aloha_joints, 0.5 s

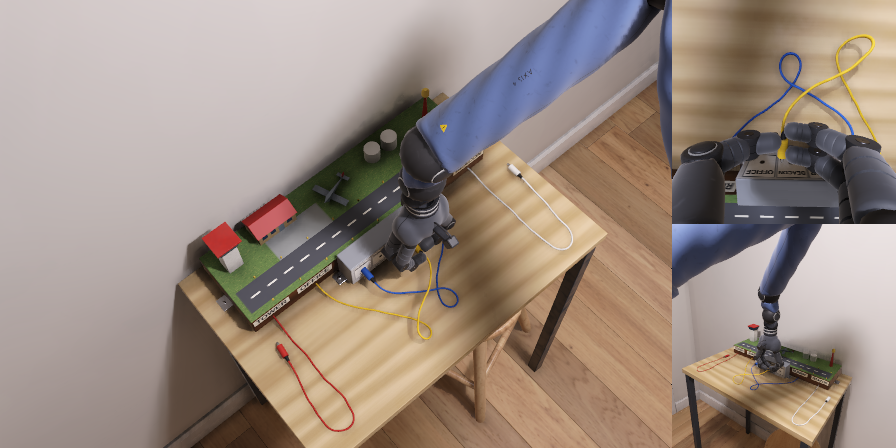R joints -2 123 -37 122 -41 10 80, 414 -702 56, 1 0 -100, 81 58 0, 3, tips 0 -15 159, 15 10 160, -15 13 160. Torso joints 633. Base. Camera 482 -32 1384, 6 -49 -87, -100 3 -8
[-0.036, 2.149, -0.645, 2.126, -0.714, 0.176, 1.404, 0.02, 0.000, -0.015, 0.159, 0.015, 0.010, 0.160, -0.015, 0.013, 0.160, 0.633, 0.000, 0.000, 0.000]

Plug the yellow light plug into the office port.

[-0.020, 2.140, -0.723, 2.100, -0.680, 0.168, 1.351, 0.00, 0.000, -0.002, 0.151, 0.015, 0.001, 0.154, -0.015, 0.001, 0.154, 0.632, 0.000, 0.000, 0.000]
